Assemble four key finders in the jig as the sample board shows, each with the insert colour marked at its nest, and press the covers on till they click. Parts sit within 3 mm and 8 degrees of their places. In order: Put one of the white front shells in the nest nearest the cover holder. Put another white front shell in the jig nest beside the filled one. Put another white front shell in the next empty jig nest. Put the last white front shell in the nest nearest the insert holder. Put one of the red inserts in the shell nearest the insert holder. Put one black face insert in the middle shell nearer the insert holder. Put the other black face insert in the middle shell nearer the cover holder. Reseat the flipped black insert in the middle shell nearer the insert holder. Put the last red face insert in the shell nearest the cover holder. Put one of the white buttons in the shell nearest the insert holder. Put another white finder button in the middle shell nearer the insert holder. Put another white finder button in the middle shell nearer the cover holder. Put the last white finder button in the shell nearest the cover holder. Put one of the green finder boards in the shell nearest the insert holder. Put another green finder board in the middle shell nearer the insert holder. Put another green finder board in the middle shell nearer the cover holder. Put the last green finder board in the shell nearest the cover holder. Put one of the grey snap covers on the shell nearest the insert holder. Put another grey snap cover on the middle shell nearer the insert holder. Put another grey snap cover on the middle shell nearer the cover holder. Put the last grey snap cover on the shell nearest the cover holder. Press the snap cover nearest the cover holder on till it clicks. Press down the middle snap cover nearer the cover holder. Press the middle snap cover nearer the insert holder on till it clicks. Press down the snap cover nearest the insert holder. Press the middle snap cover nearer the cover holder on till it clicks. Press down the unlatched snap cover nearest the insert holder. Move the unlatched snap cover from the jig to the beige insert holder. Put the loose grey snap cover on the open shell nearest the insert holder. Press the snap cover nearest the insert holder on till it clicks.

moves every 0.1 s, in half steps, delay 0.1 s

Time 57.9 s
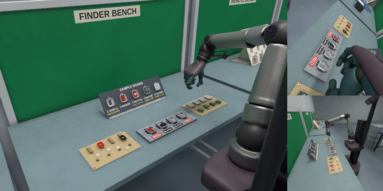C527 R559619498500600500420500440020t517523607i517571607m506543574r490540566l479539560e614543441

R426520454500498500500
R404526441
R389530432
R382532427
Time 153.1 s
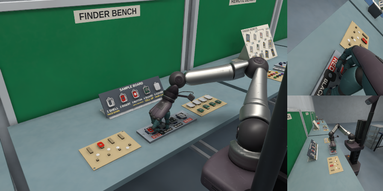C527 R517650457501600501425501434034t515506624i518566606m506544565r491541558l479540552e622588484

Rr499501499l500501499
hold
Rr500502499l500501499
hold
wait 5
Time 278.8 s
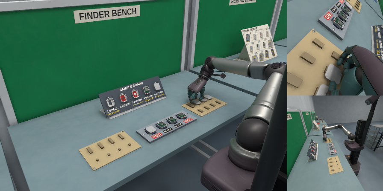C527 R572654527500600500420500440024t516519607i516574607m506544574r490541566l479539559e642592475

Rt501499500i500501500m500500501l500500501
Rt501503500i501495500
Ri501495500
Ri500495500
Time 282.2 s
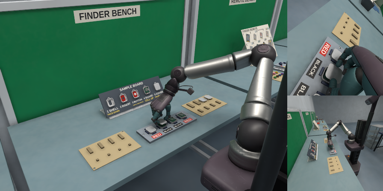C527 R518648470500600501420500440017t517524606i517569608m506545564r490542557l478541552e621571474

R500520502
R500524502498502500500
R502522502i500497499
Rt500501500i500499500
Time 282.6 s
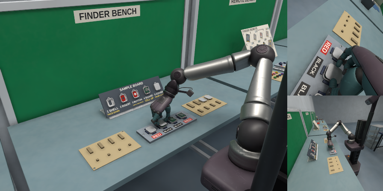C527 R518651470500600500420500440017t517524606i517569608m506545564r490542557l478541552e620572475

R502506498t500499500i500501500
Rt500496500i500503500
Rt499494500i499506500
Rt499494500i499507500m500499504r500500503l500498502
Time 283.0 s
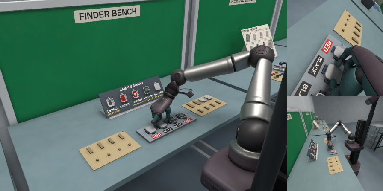C527 R518652470500600500420500440020t517522606i517570608m506545564r490542557l478541552e620573476

Rt499497500i499504500m500499507r500499504l500498505
Rt500499500m500499507
Rm500500506
Rr500500502l501499502
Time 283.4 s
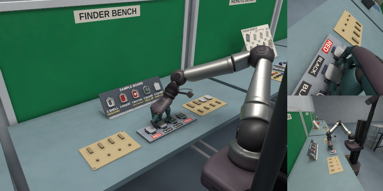C527 R518652470500600500420500440026t516518607i516575608m506544571r490541561l478539556e620573476

Rl501500502
Rm500500501r500500502
Rr500500502l500500501
Rl500500501
Rr500500502l500500501
R500498500
R502486500r500499501
R507472507t500499500i500501500
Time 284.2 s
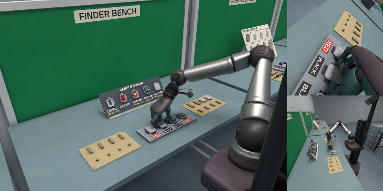C527 R518652470500600500420500440026t516518607i516575608m506544574r490541565l479539559e620572476

R528462527
R553460551
R577464575i500501500e566516480
R591470589e570524481
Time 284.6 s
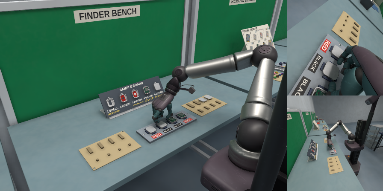C527 R521647473500600500420500440028t516517607i516576608m506544574r490540566l479539559e624572474

R600478599e568530482
R603486603e559530485
R605490604e552530488
R605494604e544530491
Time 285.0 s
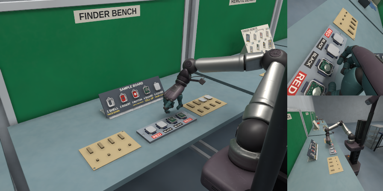C527 R536643488500600500420499440028t516517607i516577608m506544574r490540566l479539559e634576471

R605496604e537530496
R605500604
R605504604
R606508602
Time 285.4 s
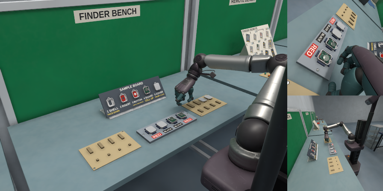C527 R552643505499600500420499440028t516517607i516577608m506544574r490540566l479539559e640581470

R606512602
R604516601
R596522596e499542522
R586528584e494544525
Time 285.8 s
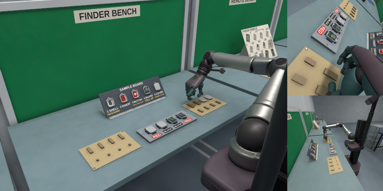C527 R569644521500600499420499440028t516517607i516577608m506544574r490540566l479539559e642586472

R565532563e495540521
R544530541
R523522520
hold
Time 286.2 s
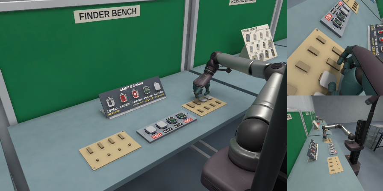C527 R580649533499600499420499440028t516517607i516577608m506544574r490540566l479539559e642592475

hold
hold
hold
R500508500502498500500t500501500i500499500
R500518500502496500500t500504499i500496499m500500499r500501499l500500499
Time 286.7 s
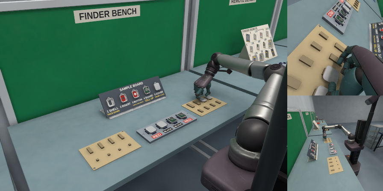C527 R582651534500600500420500440028t516517607i516577608m506544574r490540566l479539559e642593476

R500522500t500502500i500499500m500500501r499500500l500500501
R498520498t500503499i500497499m500500499r500500499l500500499
R498512498t500499500i500500501m500500501r500500501l500500501
Rt500501500i500497500m500500499r500501500l501500500
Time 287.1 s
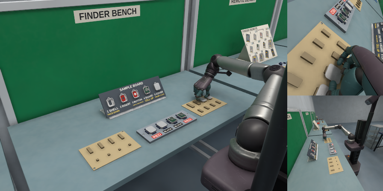C527 R582654534500600500421500439024t516520606i516574607m506544574r490540565l478539559e642595476

Rt500499500i500500501m500500501r500500501
Rt501503500i501495500
Ri501495500
Ri501495500
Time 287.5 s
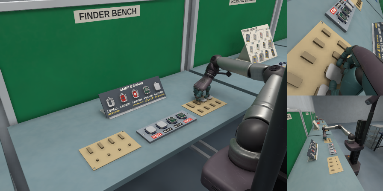C527 R581655534500600500421500439022t516521606i517571608m506544574r490540566l479539559e642595476

Rt500504500i500495500
Rt500501500i500499499
Rt500503499i500497498m500500497r500500498l500501498
R500498498r500500497l500500497
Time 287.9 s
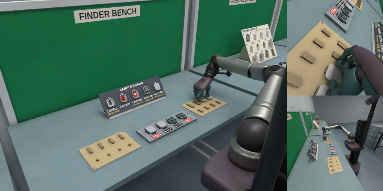C527 R581655534500600500421500439018t517522606i517568607m506544575r490540566l479539559e642595476

R500486498t500503499i500496499m500500497
R495472493m500500497r500500497l500500498
R480456475m500500497r500500497l501501498
R461448453500502500500t500502499m500500497l501501498
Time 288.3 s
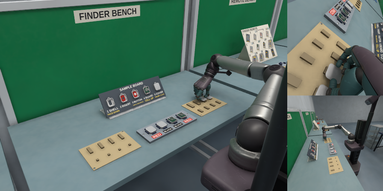C527 R581653534500600500421500439017t517524606i517568607m506544570r490540562l479539556e641594476

R438450430m500500497r500500497l500501498e510460473
R421458411e511458471
R410468401500502500500t500503499i501495499m500500497r500501498l500501498e508460473
R405476394e504462476
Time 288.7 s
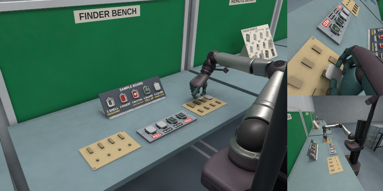C527 R572645524500600500420500440017t517524606i517568608m506544567r490540559l479540554e642588473

R404484392500502500500
R404490392i501494498m500501499r499501499
R404492392500504502500
R404498392
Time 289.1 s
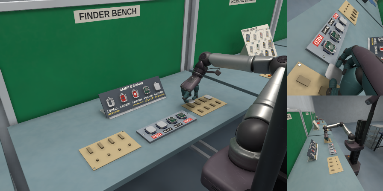C527 R557643508501600500420501440017t517524607i517568608m506544565r490541558l479541553e642582469

R404502392
R406508392500502502500
R413514399500502500500
R421518409
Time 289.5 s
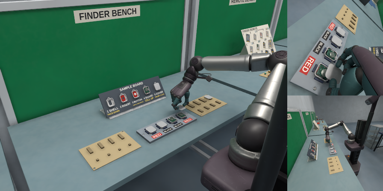C527 R541644491500600501419500442017t517524607i517568608m506545564r490541558l479541553e638576468

R440522430500502500500
R459524453500502502500e480500513
R478518474e492506511
R492510487500502502500e499510508
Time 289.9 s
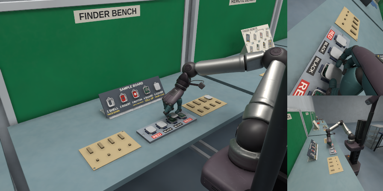C527 R532647481501600500418501442017t517524607i517568608m506545564r490541558l479541553e632573470

Re502504502
hold
hold
hold
R500508500
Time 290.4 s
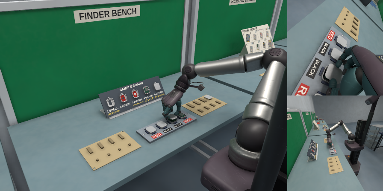C527 R531648480500600500418500443017t517524607i517568608m506545564r490541558l479541553e632574471

R500518500500502500500
R500524500
R500520500t500504498r500501499l500500499
R500512500t500502499i500497499m500499502r500500501l500499501
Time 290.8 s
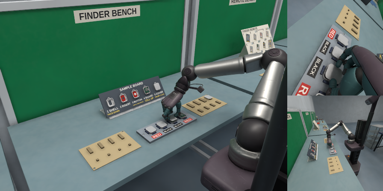C527 R531651480500600500417500444017t517524607i517568608m506545564r490541558l479541553e632575471

Rt500497500i500503499m500500506r500500504
Rt499494501i499507500m500500506r500497505l500499505
Rt499494501i499508500m500500506r500499506
R500500498t499496499m500499505r500499505l500499502
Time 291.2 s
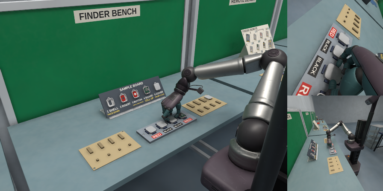C527 R531652480500600500417500444023t516520607i517572608m506544570r490540562l478540555e632575472

Rt500499499r500501503l500500502
hold
Rl501500502
hold
hold
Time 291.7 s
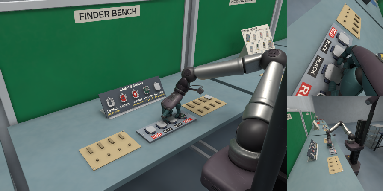C527 R531652480500600500417500444026t516518607i516576608m506543574r490541566l479539559e632575472

R502486500l500500501
R507472505t500499500i500501500
R527462524
R547460546
R570464570
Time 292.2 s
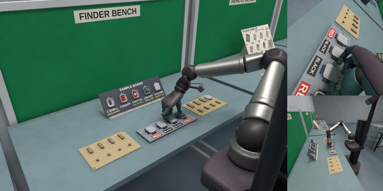C527 R532649481500600500417500444027t516518607i516576608m506543574r490541566l478539559e633574471

R586470586500498500500
R597478594
R600484599
R602490601
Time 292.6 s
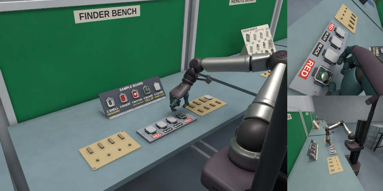C527 R544644493499600500418500443028t516517607i516577608m506543574r490541566l478539560e639577468

R602494601500498498500e523534506
R600498601
R600500601
R600504601
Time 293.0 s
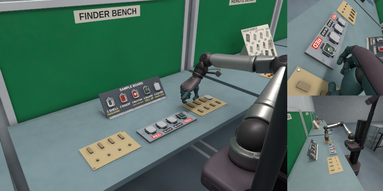C527 R560643509500600500418500443028t516517607i516577608m506543574r490541566l478539560e644582468

R600506599500498500500
R600510599
R598516596e487546534
R591522591500498498500e480548535
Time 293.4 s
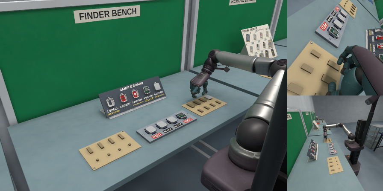C527 R575644525499600500419499442028t516517607i516577608m506543574r490541566l478539560e644587471

R583530580
R559532560
R540530539
R521522520
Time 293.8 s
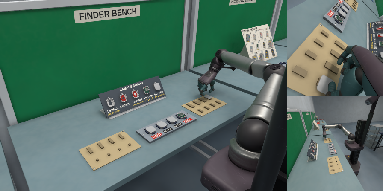C527 R589648539499600499419499441028t516517607i516577608m506543574r490541566l478539560e641594476

hold
hold
hold
hold
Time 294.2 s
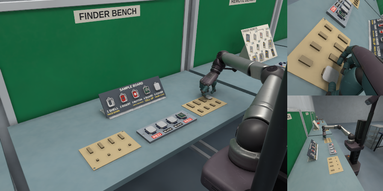C527 R592651542500600500419500441028t516517607i516577608m506543574r490541566l478539560e640596478

R500508498502498500500t500502500i500498500
R500518498502496500500t500503499i500498499m500500499
R500522498t500502500i500498500m500501500
R500520498t500502500i500498500m500500499
Rt500500501i500499500m500500501
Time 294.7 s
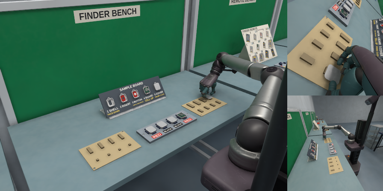C527 R592654542500600500420500440025t516520606i516575607m506544574r490541566l478539560e640597478

hold
hold
Rt501504499i501495500
hold
hold
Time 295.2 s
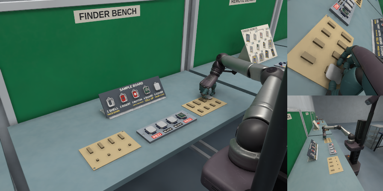C527 R592655542500600500420500440023t516520607i517573607m506543575r490541566l478539560e640598478

Rt500503500i500496500
Rt499500500i500499500m500500499
Rt500502499i500497499m500500497r500500497l501500498
R498498498
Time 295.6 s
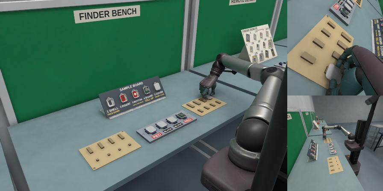C527 R592655542500600500420500440018t517523606i517568607m506543575r490541566l478539560e640598478

R499486496t501504499i501496499m500500497r500500497l501500497
R493470491m500500497r500500497
R474452470m500500497l500500498
R452444446m500500497r500500497l500500498
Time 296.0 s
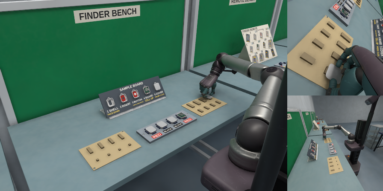C527 R591653541500600500420500440017t517524606i517568607m506544571r490540562l479540557e640597478

R428448418e522452465
R413458399500502500500m500500497r500501497l500501498e524452461
R402468387e522456461
R399478383e516456464
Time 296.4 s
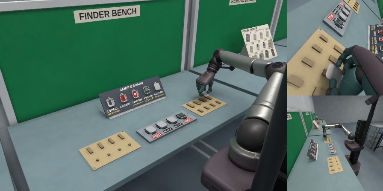C527 R582645532500600501420501440017t517524606i518568608m506544567r490541559l479540554e643590473

R397486381m500501498r500501499l500501499e509460471
R395492382e502462476
R395500380498502502500e495466481
R397504383e488468488
